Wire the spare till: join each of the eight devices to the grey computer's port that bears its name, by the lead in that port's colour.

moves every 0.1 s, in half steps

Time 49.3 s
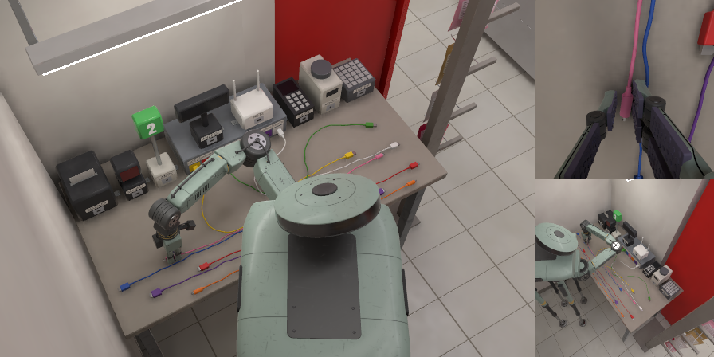C558 R420938457494600496547500412017e486889523

R500504500497500508500
R500502500497500508500
hold
R500500500
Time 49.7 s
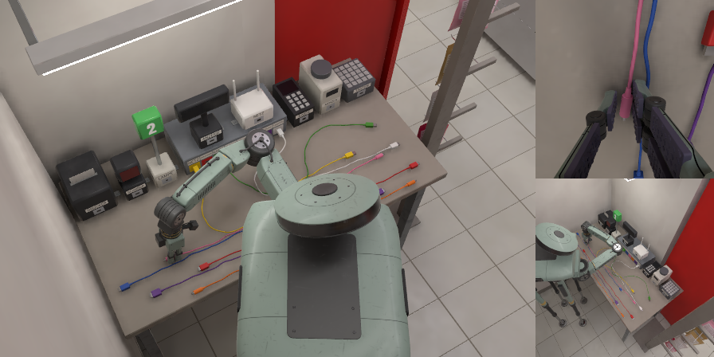C558 R420939457489599494547500411017e488891525

hold
R500500500500500500482
R500500500
hold
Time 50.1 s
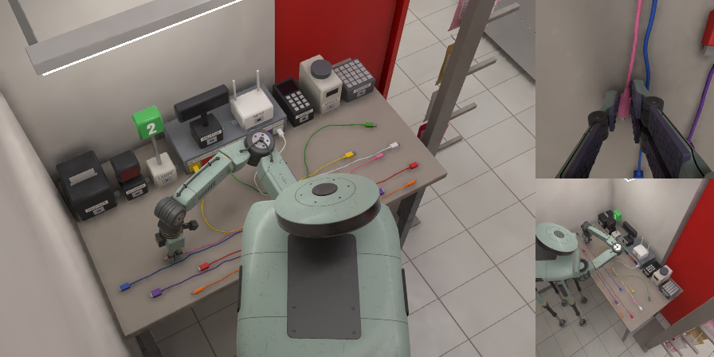C558 R420939457489599494547500411013e488891525

hold
hold
hold
hold
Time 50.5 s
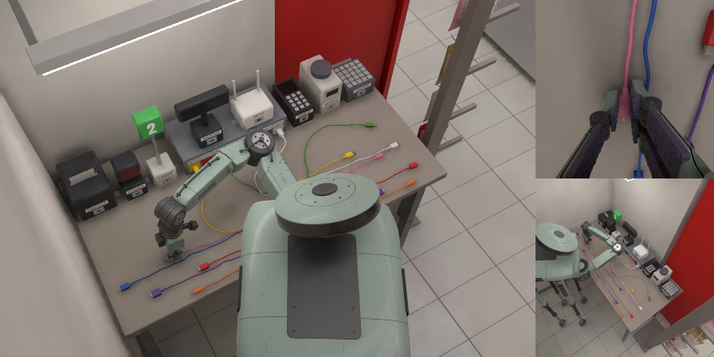C558 R420939457489599494547500411011e488891525

hold
hold
hold
R500480500e503482497
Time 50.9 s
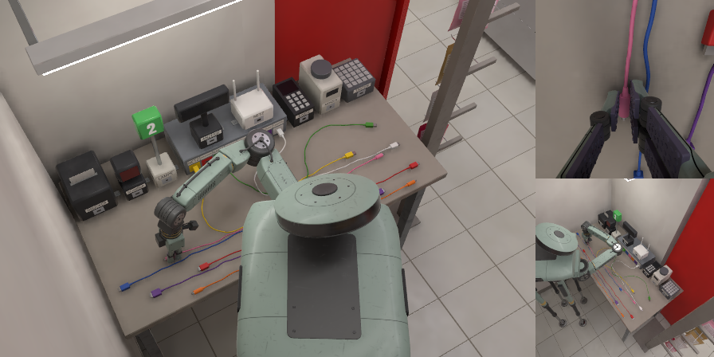C558 R420939457489599494547500411011e488891525

R500458503
R504438516500508500500
R507438531500518500500
R511454547500528500500
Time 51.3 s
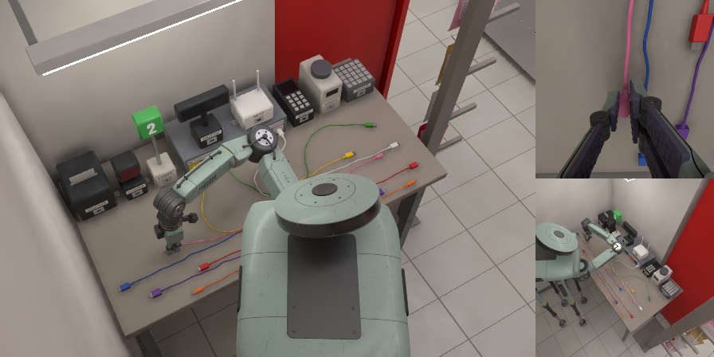C558 R420928460488599495541500409011e491885525

R513474556499534499500
R515488560499538499500e546484515
R516490561501538499500
R516490561501538499500
